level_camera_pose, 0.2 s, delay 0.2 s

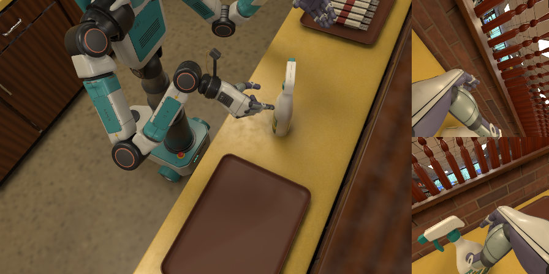R 79 713 490, 79 50 35, 40 0 -91, 39, tips 15 7 122, 15 86 123, 7 36 87, -9 32 78, -19 33 70. L 242 632 722, -17 -14 -98, -91 -35 21, 93, tips 15 10 122, 21 -103 119, 4 -105 123, -13 -106 119, -28 -102 98. Camera 926, -10 88 46, 99 12 0
R520678373579550535540500409039t500500500i500500500m500500500r500500500l500500500 L560658430483486402409465521093t500500500i500500500m500500500r500500500l500500500

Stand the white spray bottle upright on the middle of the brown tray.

R530681378579550535541500409031t500504500i500492500m500500499l501499501
